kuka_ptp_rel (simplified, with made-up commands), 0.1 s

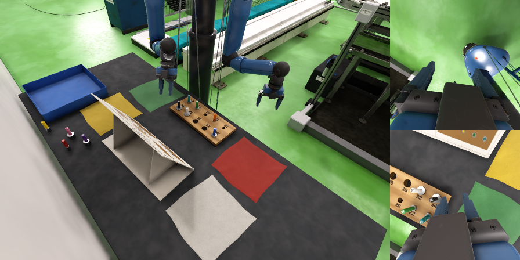R joints -30 -17 137 -13 -97 25, 373 -101 112, 45 1 -89, 1 -100 0, 38. L joints 53 -10 121 0 -111 -53, 250 440 32, 0 0 -100, 0 -100 0, 94. Torso joints 725. Base. Camera 1181 192 786, -65 -11 -75, -20 98 3

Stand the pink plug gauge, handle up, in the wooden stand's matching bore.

R: PTP_REL {A1 4.94, A2 -0.04, A3 -0.01, A4 1.36, A5 0.71, A6 -2.88}
